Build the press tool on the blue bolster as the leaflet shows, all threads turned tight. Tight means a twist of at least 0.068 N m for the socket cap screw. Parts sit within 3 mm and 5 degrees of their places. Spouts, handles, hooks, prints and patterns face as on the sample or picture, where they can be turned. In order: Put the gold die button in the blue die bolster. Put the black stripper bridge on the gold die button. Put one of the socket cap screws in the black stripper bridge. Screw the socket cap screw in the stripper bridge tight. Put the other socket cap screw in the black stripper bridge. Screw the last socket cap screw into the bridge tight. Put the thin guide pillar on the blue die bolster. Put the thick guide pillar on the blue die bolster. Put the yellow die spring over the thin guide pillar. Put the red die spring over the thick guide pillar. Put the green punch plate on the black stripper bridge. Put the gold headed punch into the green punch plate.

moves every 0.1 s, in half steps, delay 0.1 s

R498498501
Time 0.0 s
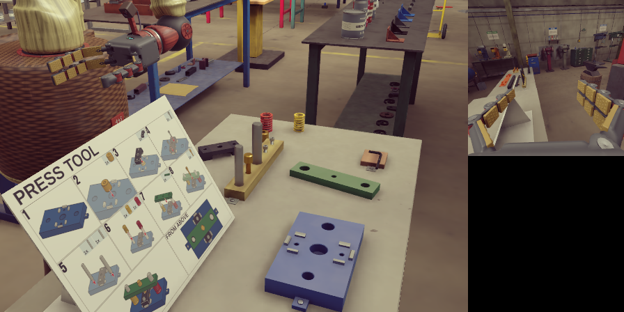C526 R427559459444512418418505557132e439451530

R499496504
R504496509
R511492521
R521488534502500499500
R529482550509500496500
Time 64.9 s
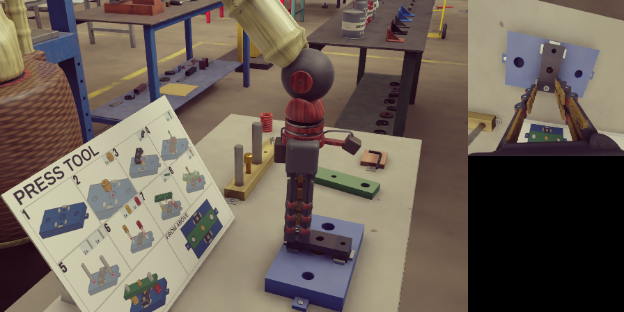C526 R527620433500600500484500401042e454480462

R498496500500412500500
R498496500500390498500
R498496500502386499500
R496496499502386500500
R498496500500386500500
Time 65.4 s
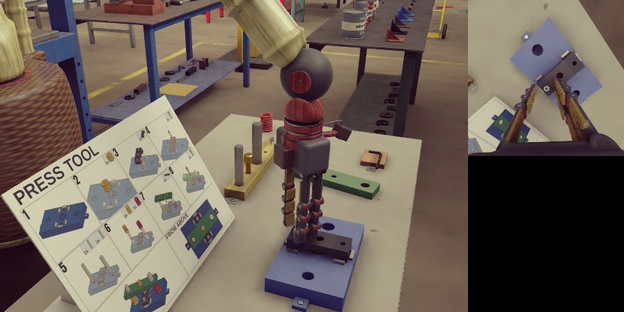C526 R527620433500600500555500417042e454480462

R498496500500386500500
R498496500500386500500
R498496500502388500500
R496496499502388500500
R496496499500386500500
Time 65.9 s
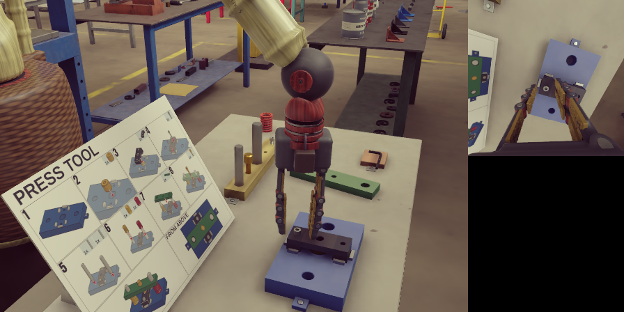C526 R527620433499600500600501505042e454480462

R496496499500386498500
R498496501502386500500
R498496500502386500500
R498498500500386500500
R498498500500386498500
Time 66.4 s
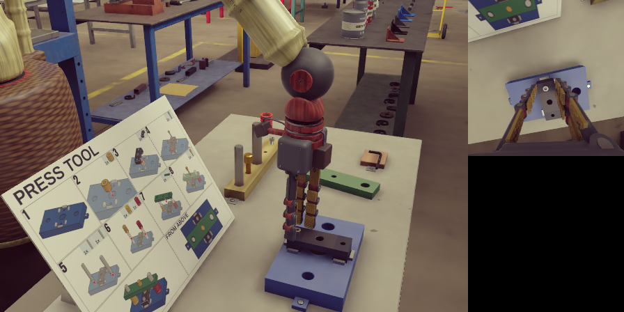C526 R527620433499600500536500593042e454480462

R498496501502386500500
R498496500500386500500
R498496500500386500500
R496496499500386500480
R498496500502386500500
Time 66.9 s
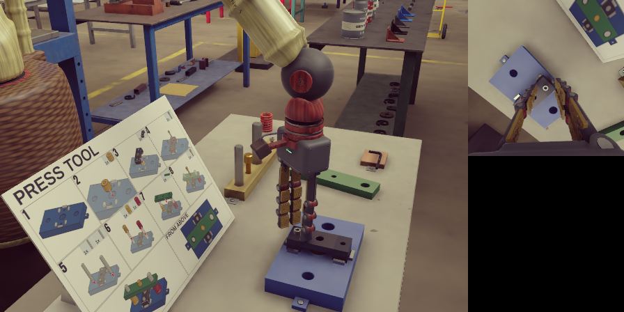C526 R527620433499600500446500584042e454480462

R498498500502386500500
R498498500502386499500
R496496499500386498500
R496496501500388498500
R498496501500388500474
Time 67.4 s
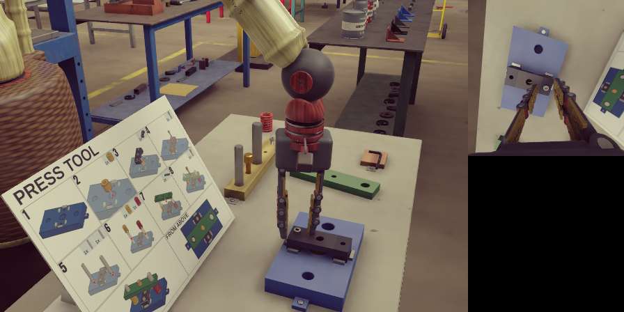C526 R527620433500600500400500495033e454480462

R498496500500386500500
R498496500502392500500
R498496500502432500500
R498496500500474500500
R498496500500496498497
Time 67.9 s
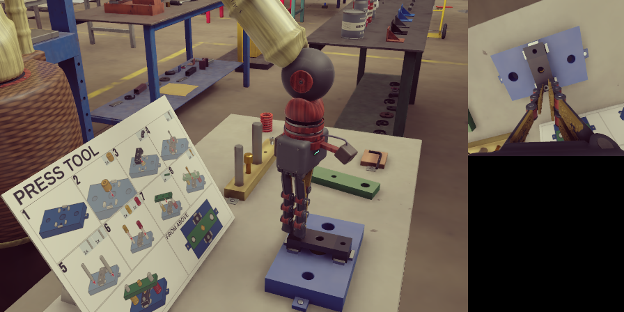C526 R527620433499600500442500418010e454480462

R498496500500500498497
R498496500500502500497
R498496500500502500497
hold
R498496500498500500497
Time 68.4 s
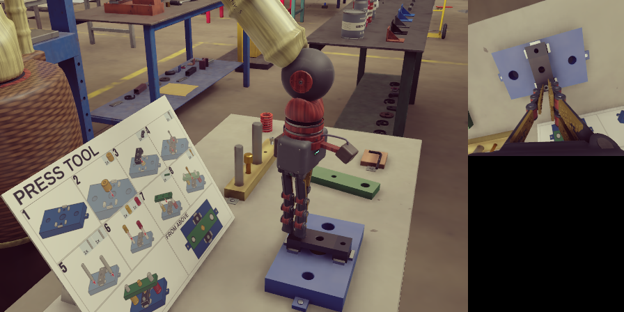C526 R527620433499600501443500418010e454480462

R498496500498500500497
hold
R498496500500500500497
R498496500500500500497
R498496500500508498500
R498496500500546498497
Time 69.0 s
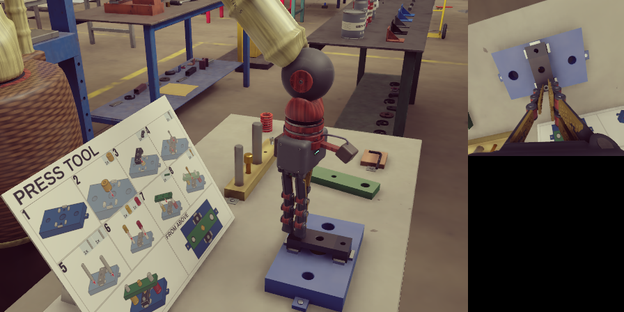C526 R527620433499600500443500418010e454480462

R498496500500588500500
R498496500500608500497
R498496500498614500497
R496496499498614500497
R496496499500608500500
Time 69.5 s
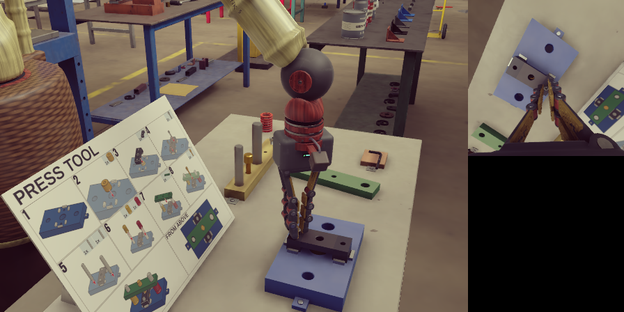C526 R527620433500600500401500488010e454480462

R496496499500584500500
R496496501500556500497
R496496501500540500497
R496496501500538502497
R496496501500538502497
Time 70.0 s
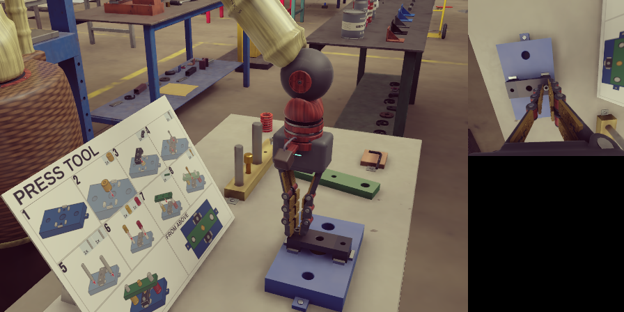C526 R527620433500600500412500548010e454480462

R496496501500542500500
R496496501500568500497
R496496501500596500497
R496496501500610500497
R496496501500608500497
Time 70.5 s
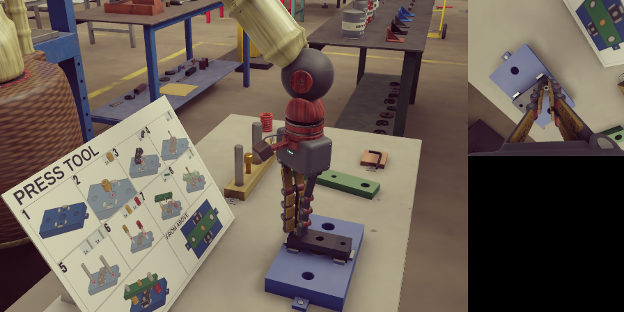C526 R527620432500600500457500590010e454480462

R495496503500584500497
R495496503500556500497
R495496503500540500497
R495496503500536500497
R495496503502538500497
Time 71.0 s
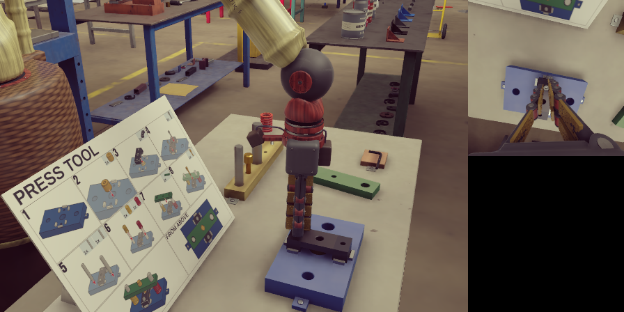C526 R527620432500600500518500598010e454480462

R495496503502542500497
R495496503500568500500
R497496503500596502497
R497494503500610500497
R497494503500614500497
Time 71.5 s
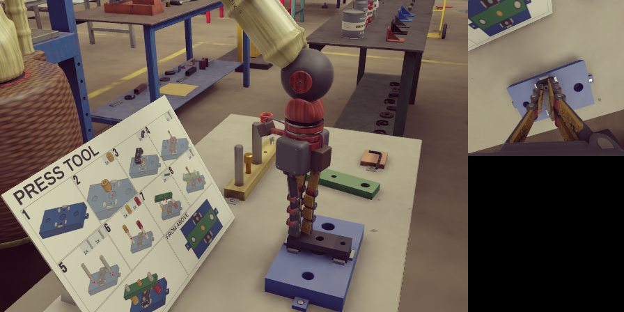C526 R527620432500600500579500561010e454480462

R497494503500614500497
R497494503500614500497
R499494504500614500497
R500494502500614500500
R500494502500614498500
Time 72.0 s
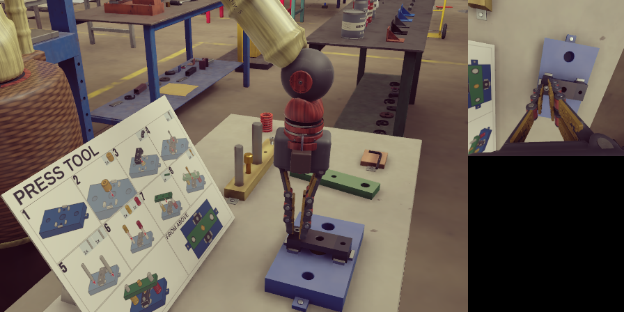C526 R527620432499600500596501473010e454480462

R498496500500458500500
R498496500500410500497
hold
hold
hold
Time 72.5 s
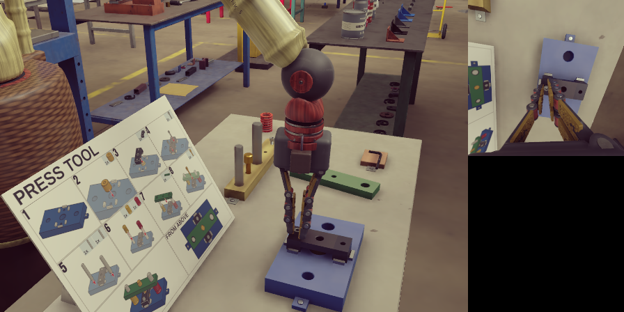C526 R527620432499600500598501481009e454481462

R498496501500534500500
R498496501500562500500
R498496500500548500500
hold
hold
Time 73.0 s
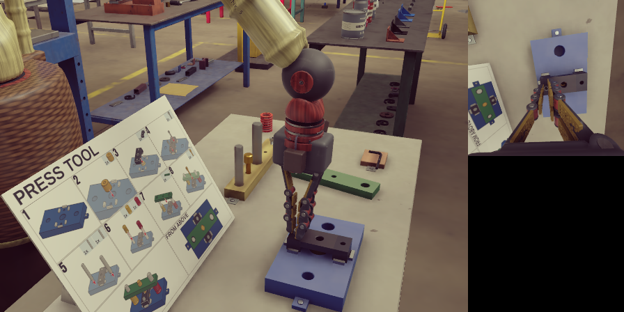C526 R527620433499600500588501453009e454481462

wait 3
R496498499
hold
hold
R496498499498546500500
R496498499498592500500
R496498499498612500500
R496496499500482500500
